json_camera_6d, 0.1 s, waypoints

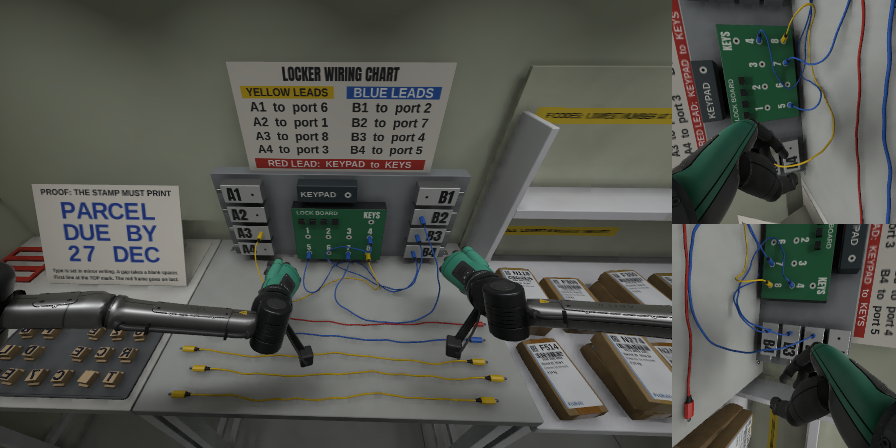R 291 118 579, 63 22 75, -55 -54 63, 12, tips 15 28 124, 15 66 126, 6 43 74, -10 40 66, -21 39 59. L -154 144 613, -63 19 75, -57 55 -61, 12, tips 15 -28 125, 15 -66 125, 6 -44 74, -10 -40 66, -21 -39 59. Base. Head 0 36. Camera 609, 0 -78 -63
{"right": {"position": [0.291, 0.118, 0.579], "rotation": [-0.547, 0.808, 0.217, -0.554, -0.544, 0.630], "gripper": 0.012, "thumb": [0.015, 0.028, 0.124], "index": [0.015, 0.066, 0.126], "middle": [0.006, 0.043, 0.074], "ring": [-0.010, 0.040, 0.066], "little": [-0.021, 0.039, 0.059]}, "left": {"position": [-0.154, 0.144, 0.613], "rotation": [0.528, 0.814, 0.241, -0.568, 0.550, -0.612], "gripper": 0.012, "thumb": [0.015, -0.028, 0.125], "index": [0.015, -0.066, 0.125], "middle": [0.006, -0.044, 0.074], "ring": [-0.010, -0.040, 0.066], "little": [-0.021, -0.039, 0.059]}, "base": [0.000, 0.000, 0.000], "head": [0.000, 0.627]}

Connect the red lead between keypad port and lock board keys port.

{"right": {"position": [0.303, 0.131, 0.581], "rotation": [-0.578, 0.773, 0.262, -0.473, -0.578, 0.664], "gripper": 0.012, "thumb": [0.015, 0.028, 0.124], "index": [0.015, 0.066, 0.126], "middle": [0.006, 0.043, 0.074], "ring": [-0.010, 0.040, 0.066], "little": [-0.022, 0.039, 0.058]}, "left": {"position": [-0.181, 0.148, 0.610], "rotation": [0.559, 0.779, 0.284, -0.479, 0.583, -0.656], "gripper": 0.013, "thumb": [0.015, -0.027, 0.124], "index": [0.015, -0.067, 0.125], "middle": [0.006, -0.044, 0.073], "ring": [-0.010, -0.041, 0.064], "little": [-0.021, -0.040, 0.059]}, "base": [0.000, 0.000, 0.000], "head": [0.018, 0.627]}
